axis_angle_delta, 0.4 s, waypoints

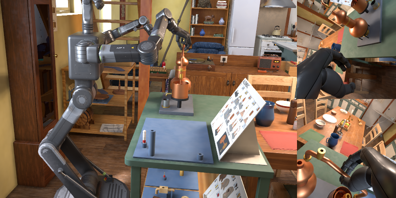R 555 0 368, 11 20 -97, 99 -15 8, 7, tips 16 35 124, 24 58 125, 6 57 125, -10 43 56, -22 42 51. L 425 450 301, 29 14 -95, -52 85 -3, 36, tips 15 -21 124, 24 -72 126, 7 -72 126, -10 -40 66, -21 -39 60. Base. Camera 292 -1809 609, 4 95 -30, 100 -3 3

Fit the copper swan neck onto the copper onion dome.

right position: -0.1 -0.1 0.1; rotation: 0.89 -0.45 0.06 0.1; gripper: 0.0; thumb: 0.1 1.2 -0.4; index: -0.1 -0.5 -0.2; middle: 0.0 -0.6 -0.3; ring: 0.0 0.0 0.0; little: 0.1 0.0 0.1
left position: -0.1 -0.1 0.1; rotation: 0.90 -0.36 0.26 0.1; thumb: 0.0 0.0 0.0; index: 0.0 0.1 0.0; middle: 0.0 0.0 0.0; ring: 0.0 0.0 -0.1; little: 0.0 0.0 0.0
base: 0.2 2.1 0.2
